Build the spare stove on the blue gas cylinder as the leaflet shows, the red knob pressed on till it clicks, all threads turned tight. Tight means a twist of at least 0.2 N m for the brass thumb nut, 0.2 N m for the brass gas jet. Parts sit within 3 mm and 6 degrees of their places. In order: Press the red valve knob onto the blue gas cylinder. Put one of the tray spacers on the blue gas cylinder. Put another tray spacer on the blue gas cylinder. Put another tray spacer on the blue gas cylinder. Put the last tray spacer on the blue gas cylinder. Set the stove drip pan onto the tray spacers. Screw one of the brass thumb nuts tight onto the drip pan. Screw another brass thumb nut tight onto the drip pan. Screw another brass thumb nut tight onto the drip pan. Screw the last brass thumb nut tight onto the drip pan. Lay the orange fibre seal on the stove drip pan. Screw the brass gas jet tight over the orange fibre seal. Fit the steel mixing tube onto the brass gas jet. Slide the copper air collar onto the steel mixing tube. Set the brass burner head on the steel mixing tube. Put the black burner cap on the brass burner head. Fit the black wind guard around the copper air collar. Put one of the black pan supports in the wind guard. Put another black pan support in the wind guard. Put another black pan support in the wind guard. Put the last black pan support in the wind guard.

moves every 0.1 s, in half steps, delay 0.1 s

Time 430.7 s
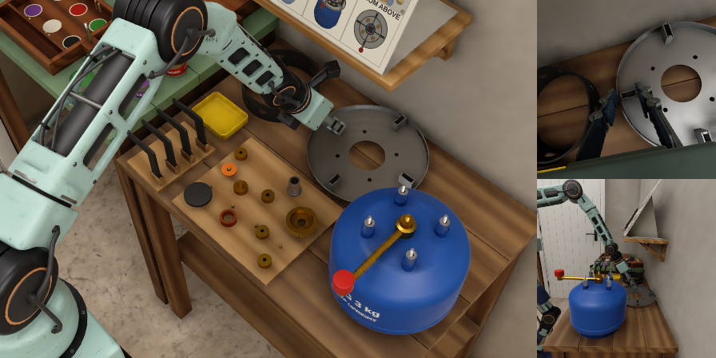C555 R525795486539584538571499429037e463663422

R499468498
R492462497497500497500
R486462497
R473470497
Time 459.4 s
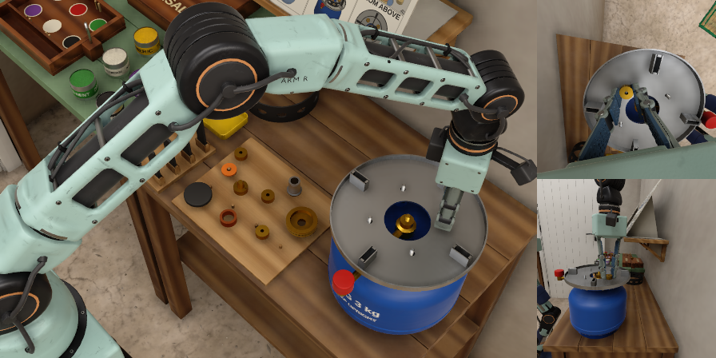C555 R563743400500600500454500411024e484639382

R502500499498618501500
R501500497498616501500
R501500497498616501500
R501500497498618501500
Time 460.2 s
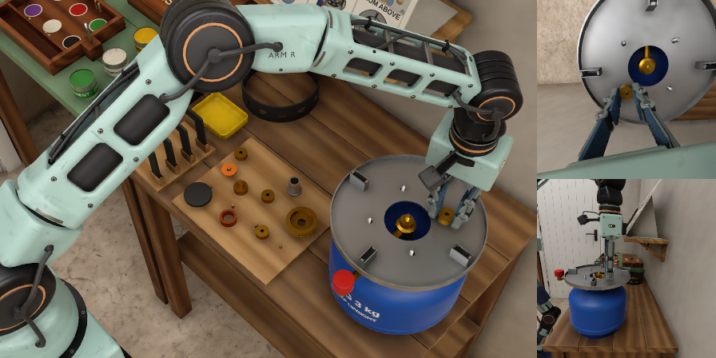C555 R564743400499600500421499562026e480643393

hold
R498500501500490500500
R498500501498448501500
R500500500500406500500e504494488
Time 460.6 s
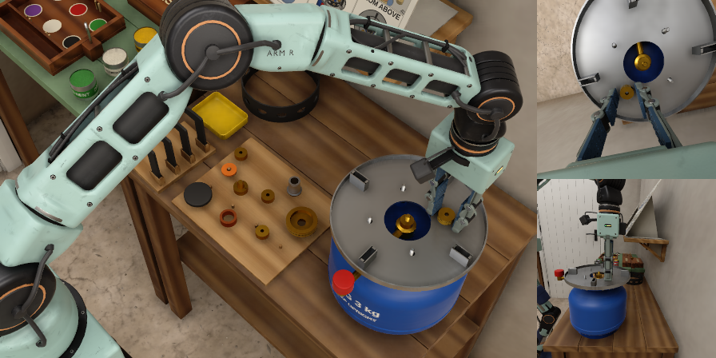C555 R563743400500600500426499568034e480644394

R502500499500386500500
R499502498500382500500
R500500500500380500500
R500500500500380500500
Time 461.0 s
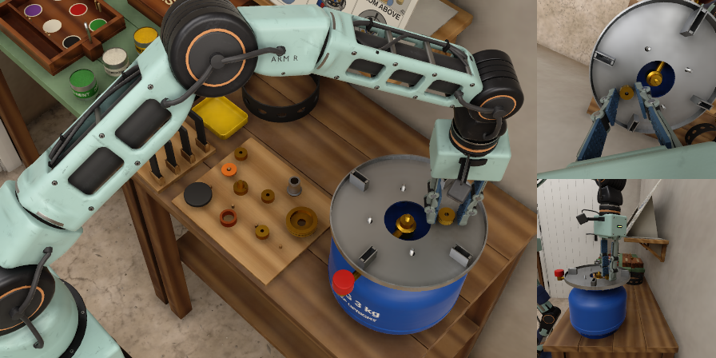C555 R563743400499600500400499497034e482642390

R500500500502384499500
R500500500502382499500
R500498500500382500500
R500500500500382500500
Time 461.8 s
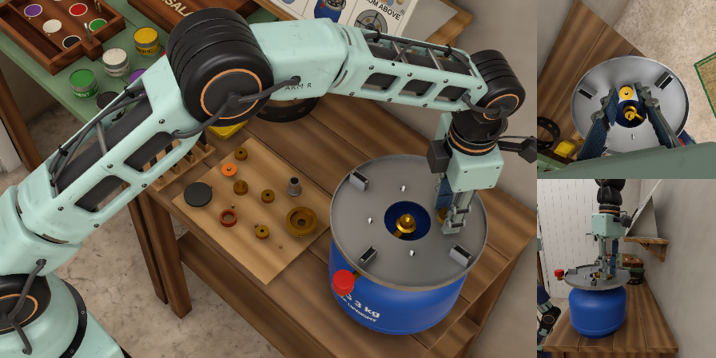C555 R563743400499600500525500403034e485638378

R501500502500382500500
R500500500500382500500
R500500500500380500500
R500500500500382500500
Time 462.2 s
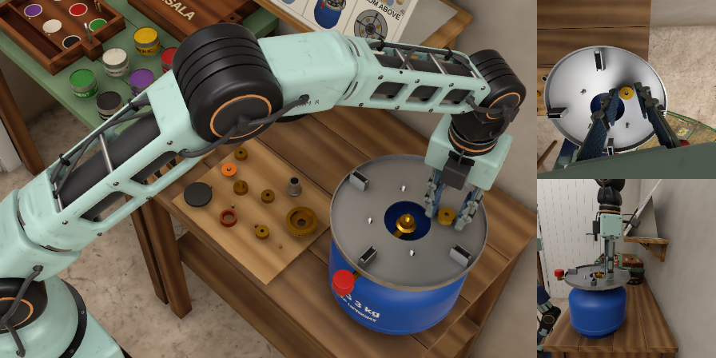C555 R563743400499600500591501459034e487638372

R500500500500382500500
R500500500500382500500
R500500500500384500500
R500502500500380500500
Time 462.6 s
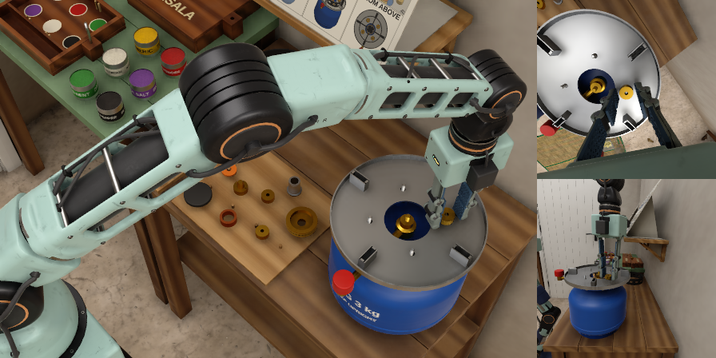C555 R563743400500600500590500544034e489639366

R500502500500382500500
R500500500500390500466
R500498500500434500500
R500500500500476500500
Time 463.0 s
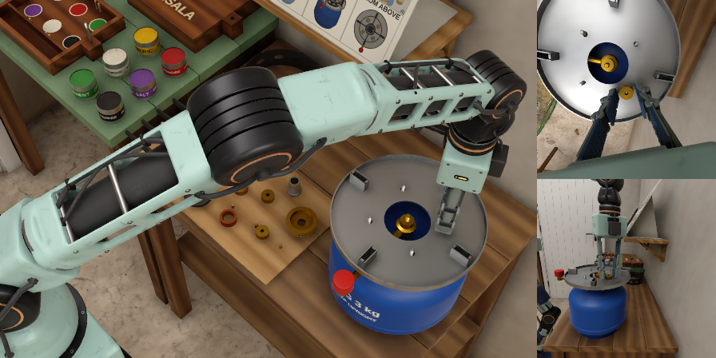C555 R563743400500600500523500597034e492640361

hold
hold
hold
hold
hold
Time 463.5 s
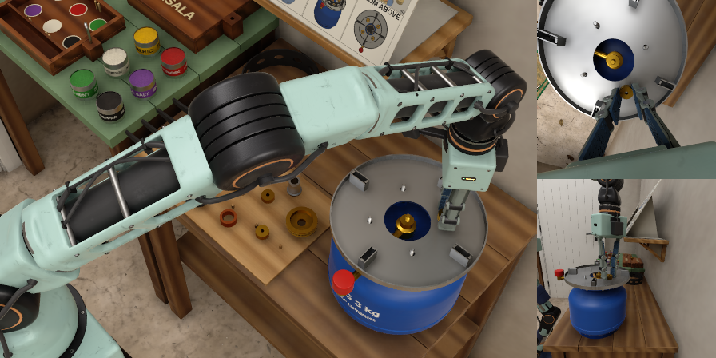C555 R563743400500600500513500599024e492641360

R500502500500550500500
R500502500500600500500
R500502500500614500500
R500502500500616500500
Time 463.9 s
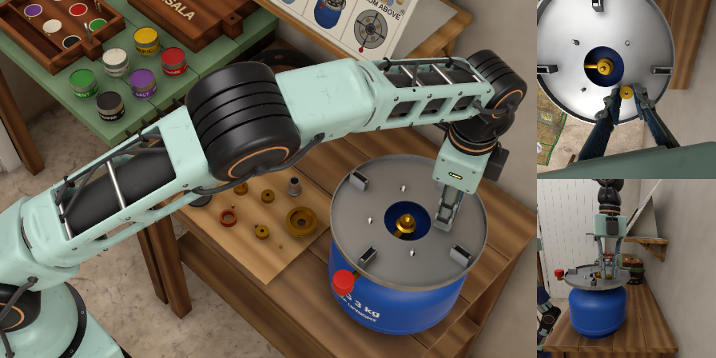C555 R563743400500600500557500582024e491640362

R500502500500616500500
R500502500500618500500
R500502500500618500500
R500502500500616500500
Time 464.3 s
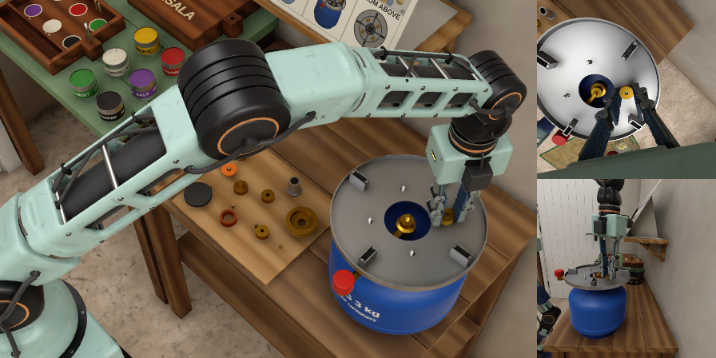C555 R563743400499600501600500507024e489638368

R500502500500618500500
R500502500500620500500
R500502500500616500500
R500502500501618502500
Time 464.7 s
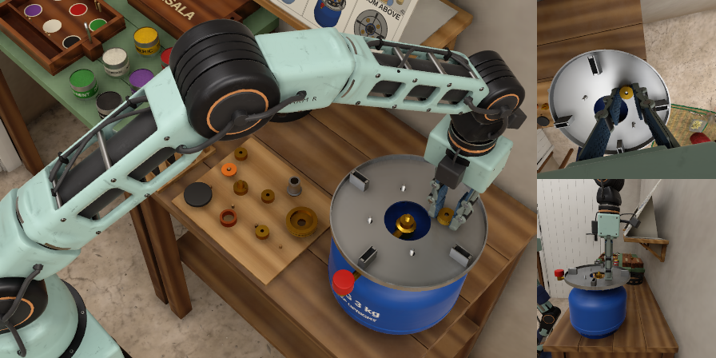C555 R563743400500600500560500420024e486638375

R500502500501616502500
R500500500498618501500
R500500500498618501500
R502500499500618500500
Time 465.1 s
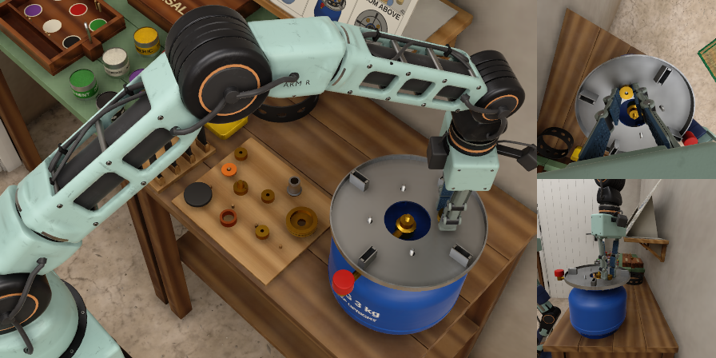C555 R563743400499600500486500401024e484639380

R502500499500616500500
R502500499500618500500
R500500500498618501500
R500500500498616501500
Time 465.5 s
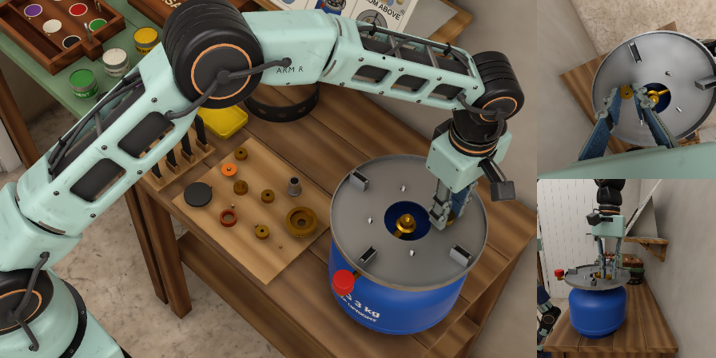C555 R563743400499600501414500449024e483640386

R500502500498616501500
R499502498498616501500
R499502498498618501500
R499500498500610500510
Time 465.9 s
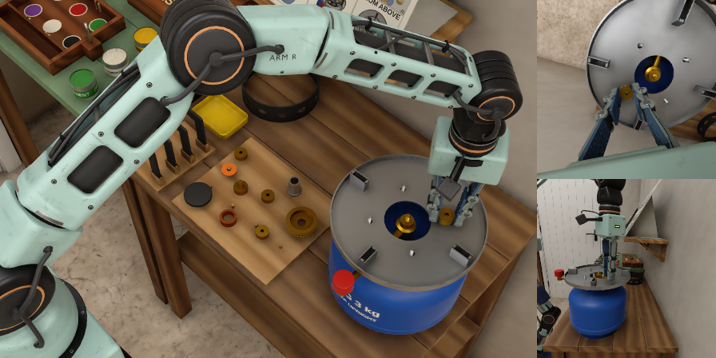C555 R563743400500600500406500534024e481642392

R499500498500568500500
R500500500498524501500
hold
R500500500500492500500
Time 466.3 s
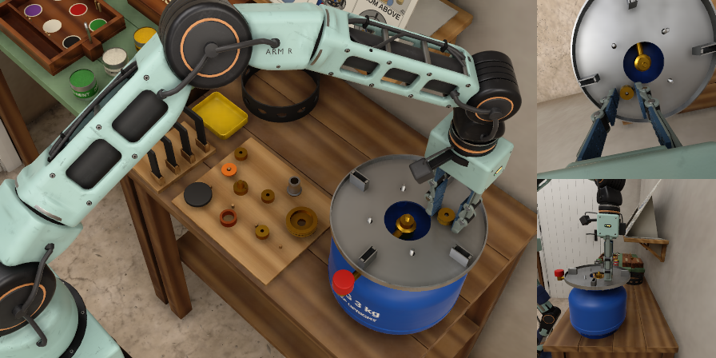C555 R563743400500600500428500570034e480644395

R500500500500450500500
R500500500500406500500
R501500502500386500500
R500500500500382500500
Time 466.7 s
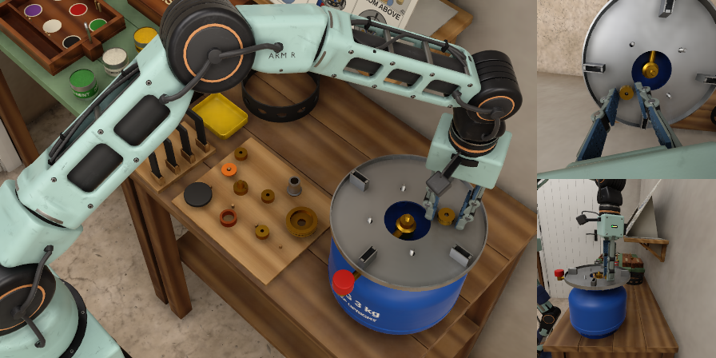C555 R563743400499600500404500529034e481643393

R500500500500382500500
R500500500500384500500
R500500500500382500500
R500500500500382500500
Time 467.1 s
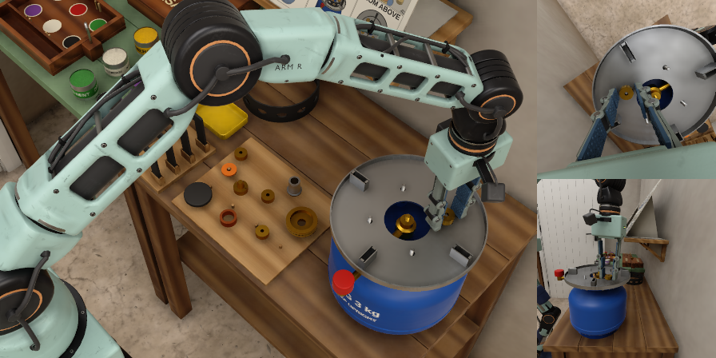C555 R563744400500600500417500444034e482640387

R500498500501382502500
R500500500501384502500
R500500500500382500500
R500500500500380500500
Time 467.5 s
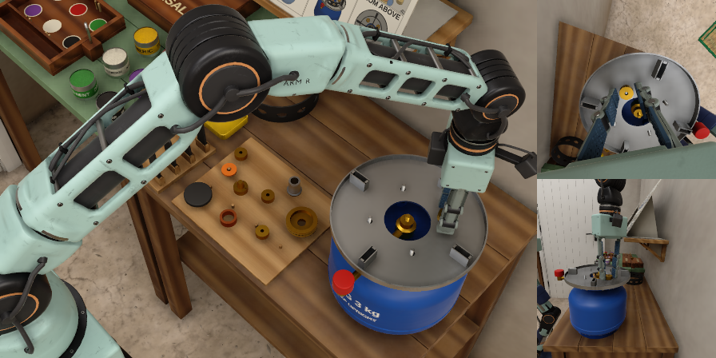C555 R563744400499600500491500400034e484639381

R500500500500380500500
R502500499500384500500
R500500500500382500500
R500500500500384500500
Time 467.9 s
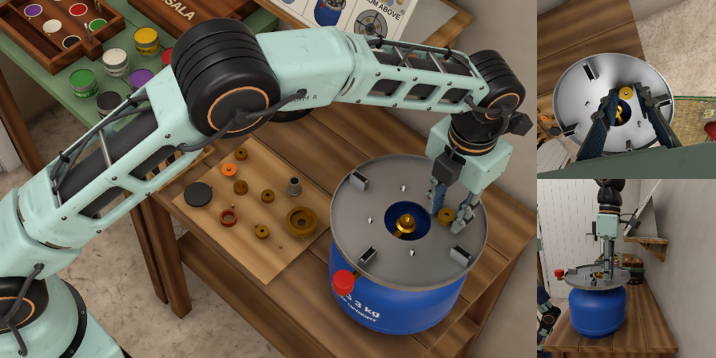C555 R563744400500600500573500431034e486638375

R500500500501382502500
R500500500501382502500
R500500500500384500500
R500500500500384500500
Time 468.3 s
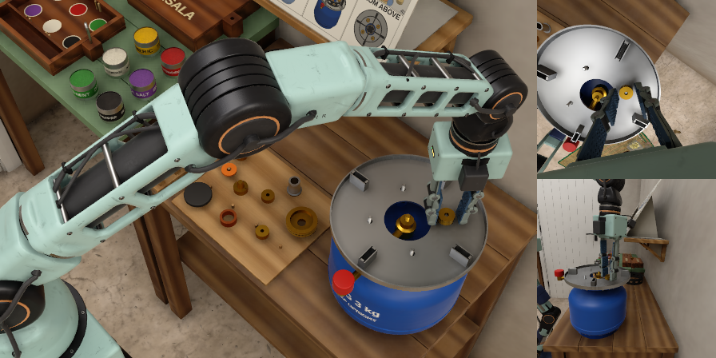C555 R563743400499600500597501525034e489639367

R500502500500384500500
R500502500500384500500
R498500501500384500500
R500500500500390500466
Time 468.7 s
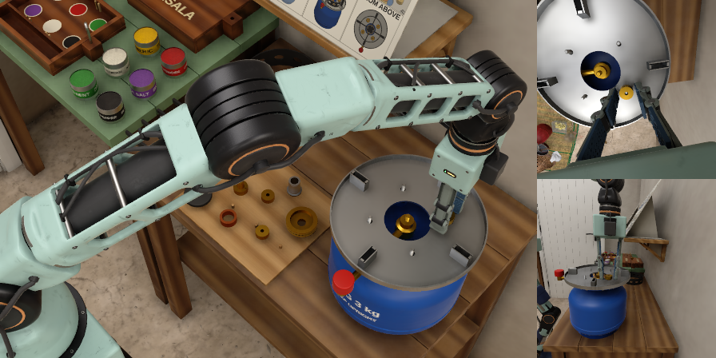C555 R563744400499600500552500585034e491640363

R502500499500432500500
R500500500
hold
R499500498500500500500
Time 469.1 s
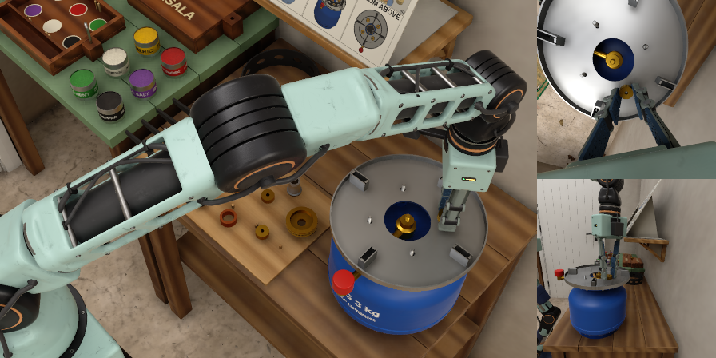C555 R563744400500600500513500599024e492641360

hold
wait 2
R498500501500544500500
R497500499500588500500
R498500501500604500500
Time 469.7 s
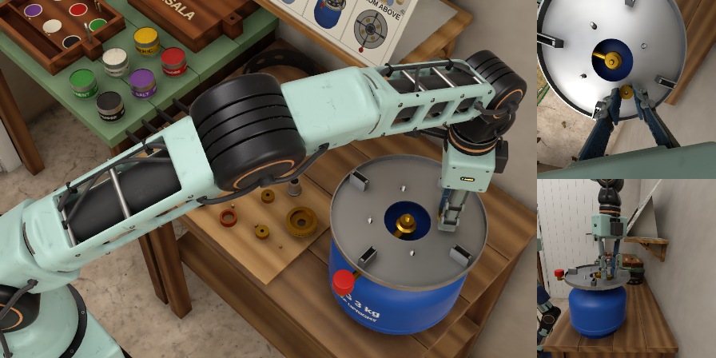C555 R563744400500600500525500597024e492641361

R498500501500606500500
R498500501500606500500
R498500501500604500500
R498500501500604500500
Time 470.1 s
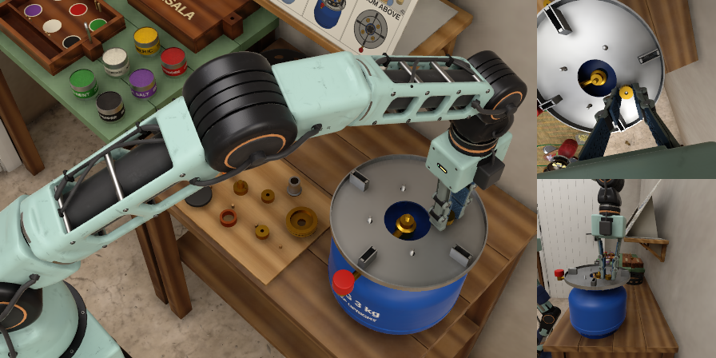C555 R563744400499600500586501550024e490639366

R500500500500604500500
R500500500500604500500
R501500502500604500500
R501500502500602500500
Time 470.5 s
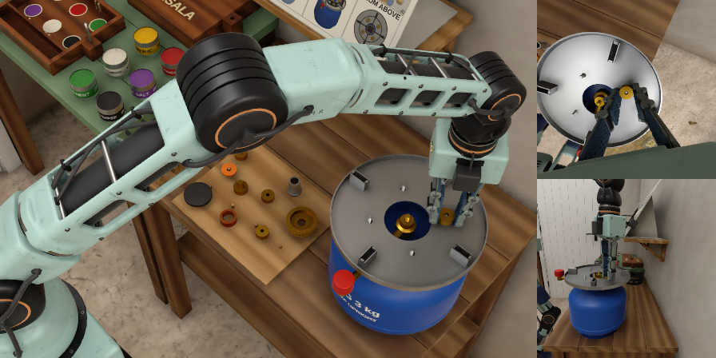C555 R563744400499600500597501474024e488638371

R501500502500604500500
R501500502500602500500
R503500501500604500500
R502500499500604500500
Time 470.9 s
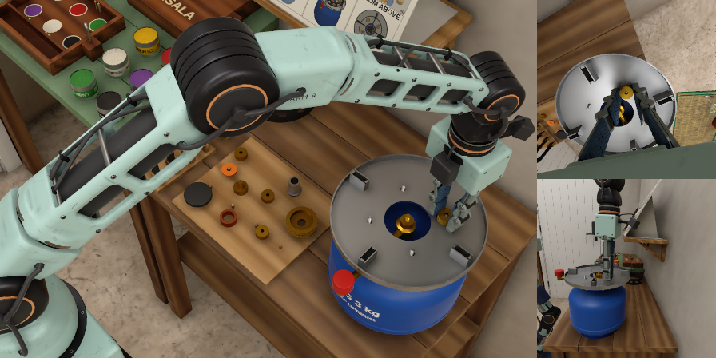C555 R563744400499600500550501414024e486638376

R502500499500598500500
R502500499500574500500
R502500499499550498500
R502500499499540498500
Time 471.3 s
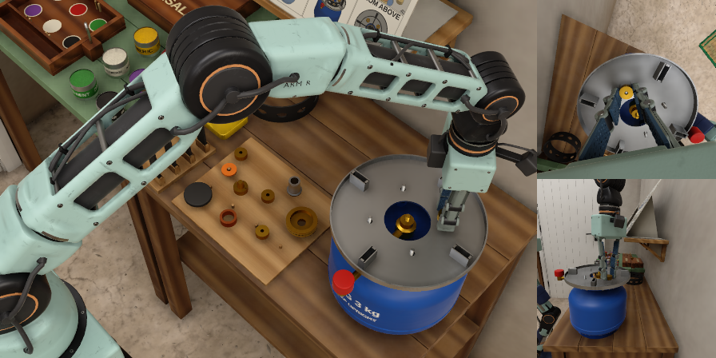C555 R563744400499600500483500401024e485639380

R502500499500538500500
R502500499500538500500
R502500499500536500500
R502500499500536500500
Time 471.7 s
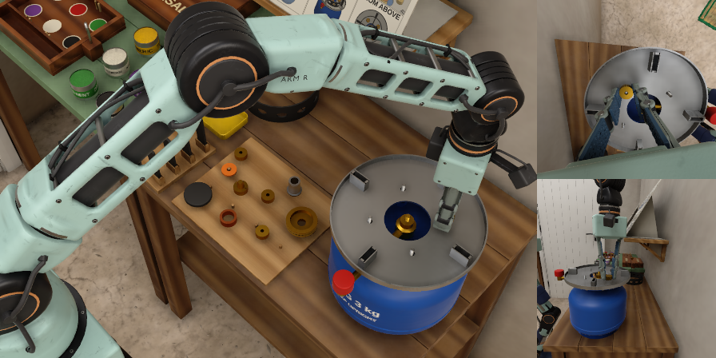C555 R563744400499600501455500411024e484639383

R502500499500536500500
R502500499499536498500
R502500499498536501500
R502500499498536501500
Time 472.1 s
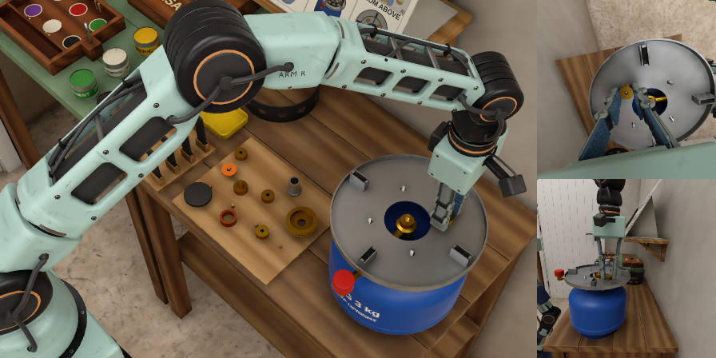C555 R563744400500600501432500426024e483640384

R501500497500538500500
R501500497499538498500
R501500497499536498500
R501500497500538500500
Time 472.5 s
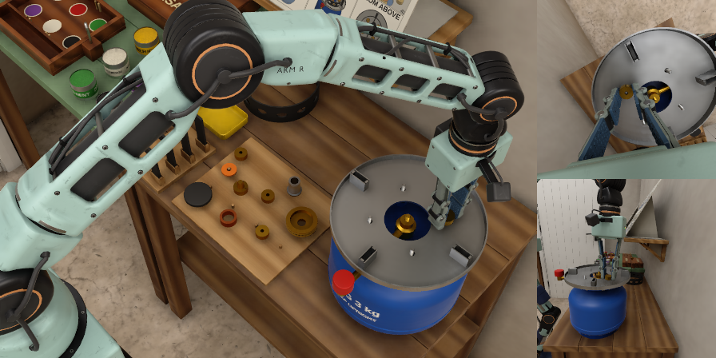C555 R563744400499600500415499448024e483640386

R501500497500536500500
R499500498500528500500
R500500500500488500500
hold
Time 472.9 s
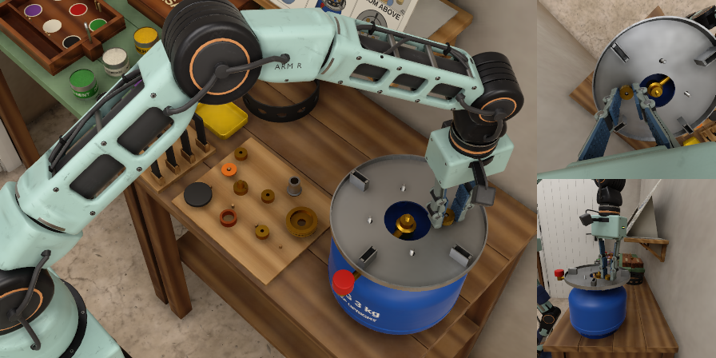C555 R563744400499600501405500470024e482641388

hold
hold
hold
R499500503500516500500
R497498503500534500500
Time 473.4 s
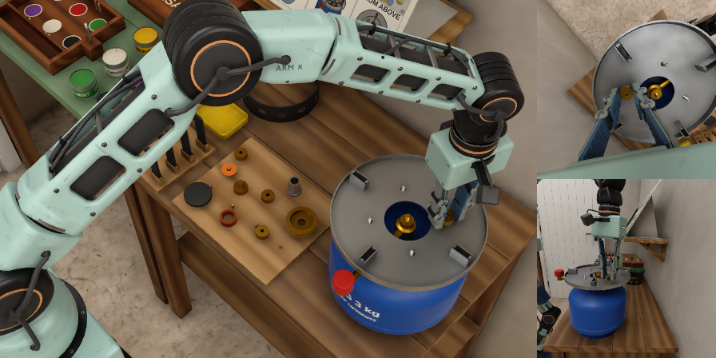C555 R563744400499600500408499462024e483641387

R499498503500542500500
R498498501500540500500
R500498500500540500500
R499498498500540500500
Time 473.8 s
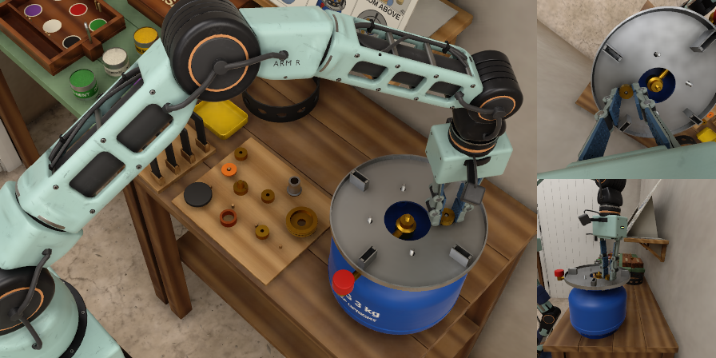C555 R563744400499600500401499488024e482641389

R499500498498540501500
R498500501498538501511
R498500501500524500500
R499500498500510500500
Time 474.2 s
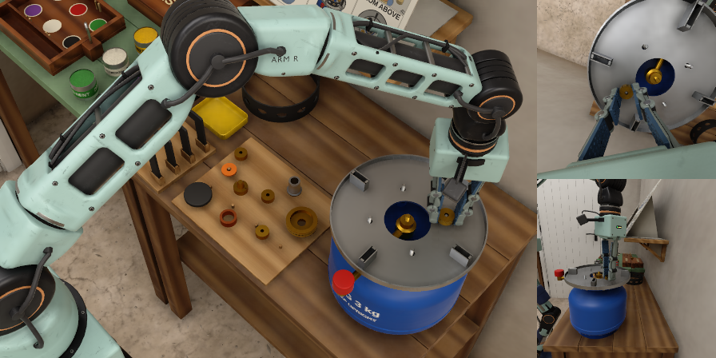C555 R563744400499600500401499517026e481642391

hold
R500496500
R499478503
R495460504500496500500
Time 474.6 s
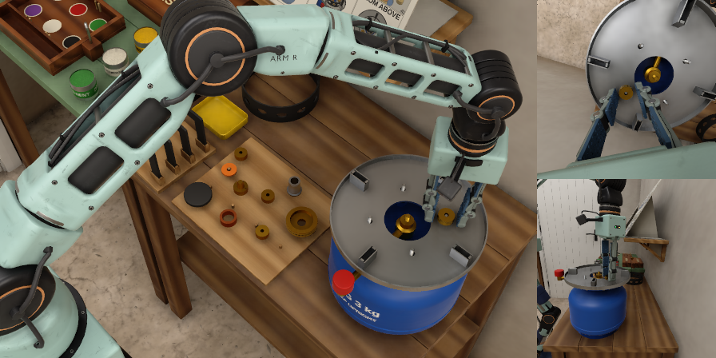C555 R563743400499600500402499521035e481642391

R476458516500480500500
R453466529500460500500
R432476545500440500500
R417484553500426500503
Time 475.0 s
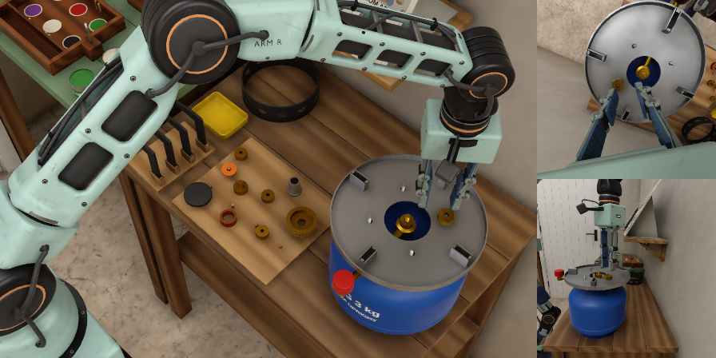C555 R558735404500600500400500506035e476636391

R411492558500420500500
R414496554498420501500
R414506554499418503500
R414516554501420502500
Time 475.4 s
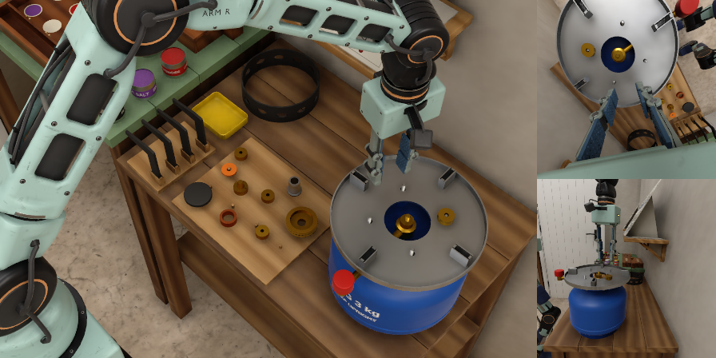C555 R539733416500600500414500449038e463625391

R417528553501420502500
R419540552500420500500
R425554550500418500500
R430564546500418500500
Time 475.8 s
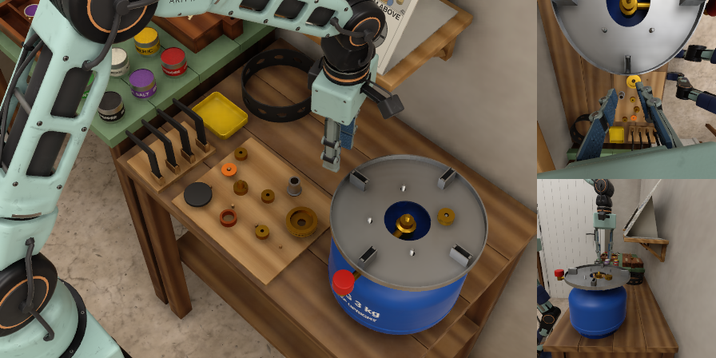C555 R521739427500600500459500409038e456621390

R440572538499420503500
R445580536501420502500
R452588531501420502500
R457590527500420500500
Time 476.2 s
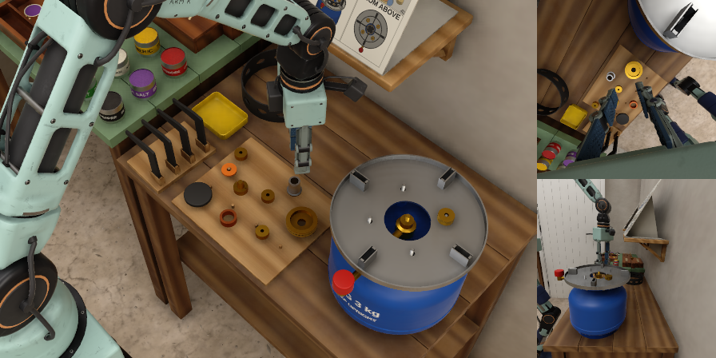C555 R507755436500600500520500402038e458624395

R457592527502418499500
R459586526502422499500
R467576521502436499500
R474566516500450500500
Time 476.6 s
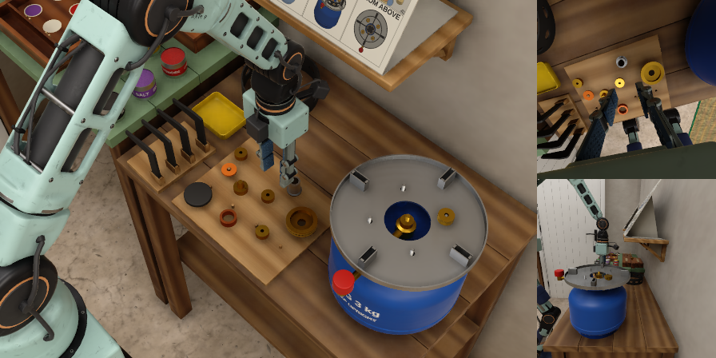C555 R498774442500600499572500431038e464634401

R486546509500474500500
R493530505
R500512500
hold
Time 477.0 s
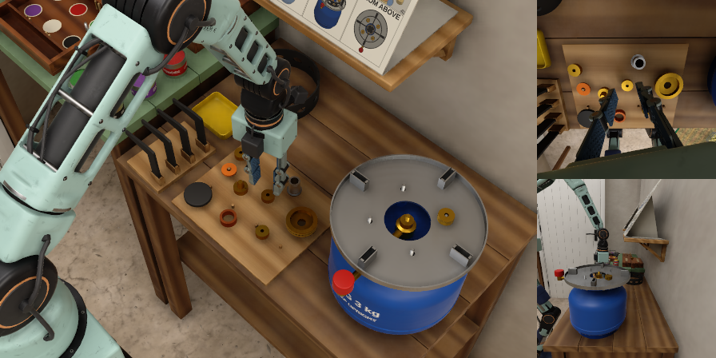C555 R494786445500600499586500450038e467641406

R500500500
hold
R500502500
R502512499
